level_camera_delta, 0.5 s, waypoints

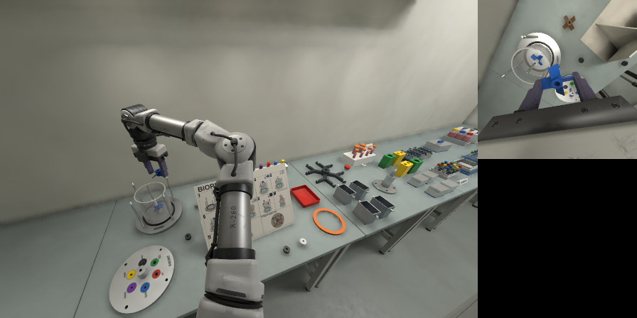R -318 392 490, 1 100 0, 95 -1 -30, 59. Base. Camera 695, 0 56 83, 100 0 0

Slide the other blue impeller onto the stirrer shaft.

R405538501500501500490 B500500500
